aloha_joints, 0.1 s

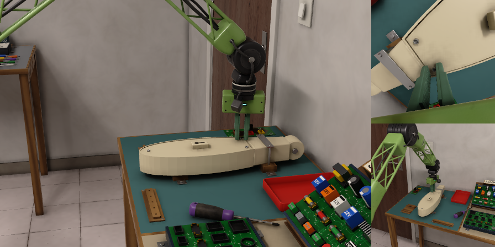R joints 1 49 83 0 47 -76, 982 -10 868, 0 0 -100, -97 25 0, 13. Torso joints 594. Base. Camera 583 -1248 1414, 18 92 -36, 98 -19 0
[0.011, 0.862, 1.456, 0.006, 0.827, -1.334, 0.12, 0.594, 0.000, 0.000, 0.000]

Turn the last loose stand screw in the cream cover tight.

[0.000, 0.856, 1.469, 0.005, 0.813, -1.320, 0.11, 0.594, 0.000, 0.000, 0.000]
